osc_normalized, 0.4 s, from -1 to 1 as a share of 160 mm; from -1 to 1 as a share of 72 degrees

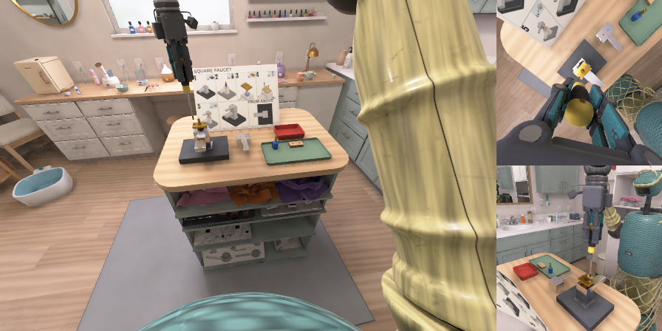R 770 155 318, -1 0 -100, -86 -51 0, 31. Base. Camera 132 -34 463, 76 -2 -65, -4 -100 -2

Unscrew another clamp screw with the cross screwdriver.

[-0.003, 0.006, 0.004, 0.000, 0.001, -0.509, 1.00, 0.000, 0.000, 0.000]
